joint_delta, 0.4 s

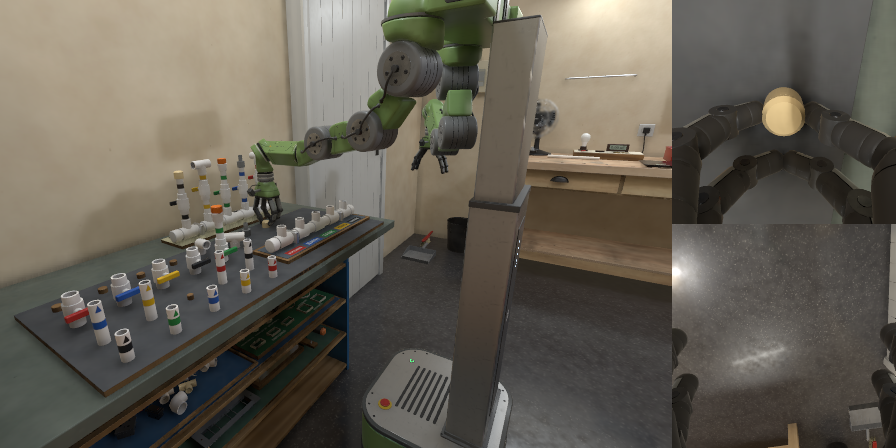R joints 63 -24 87 54 109 160 56, 261 -543 164, 0 0 -100, 99 -16 0, 126, tips 18 -74 147, 18 74 147, -18 74 147, -18 -74 147. L joints -9 38 28 23 34 -107 -137, 649 106 34, 0 0 -100, 100 1 0, 23, tips 19 19 147, 18 -20 146, -18 -7 142, -18 6 142. Torso joints 717. Base. Camera -234 993 417, 52 -79 -31, -84 -54 -2

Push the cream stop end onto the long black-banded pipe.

R500499501500500500500500m500500500 L505459576510531438526486t500488496i500517494m500503499r500496498 B500500500
